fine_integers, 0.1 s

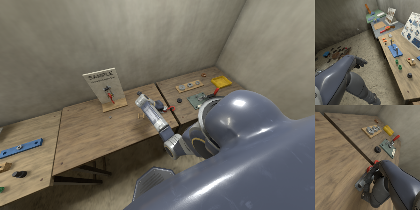R 470 -317 862, 1 0 -100, -2 -100 0, 5, tips 17 32 106, 19 60 108, 7 44 65, -10 42 58, -22 41 52. L 341 480 1251, 25 8 -97, -3 -100 -9, 96, tips 15 12 123, 21 -106 124, 4 -106 125, -13 -107 122, -28 -104 102. Base. Head -36 53. Camera 91 -42 1544, 49 -36 -80, -59 -81 0
46962,-31706,86210,-31398,360,-164,533,1722,3166,10582,1864,5964,10819,666,4434,6478,-973,4186,5781,-2158,4118,5241,34139,48012,125072,-30331,556,-3820,9600,1505,1200,12308,2110,-10565,12424,399,-10619,12530,-1254,-10689,12155,-2815,-10437,10222,0,0,0,-6346,9197

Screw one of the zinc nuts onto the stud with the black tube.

46967,-31576,86084,-30566,7139,-40,170,1741,3336,10491,1928,5504,10620,667,4442,6479,-986,4168,5801,-2104,4077,5264,34155,47990,125076,-30321,559,-3819,9600,1501,1195,12310,2110,-10563,12425,399,-10616,12531,-1257,-10691,12154,-2816,-10435,10223,21,2,1,-6342,9197
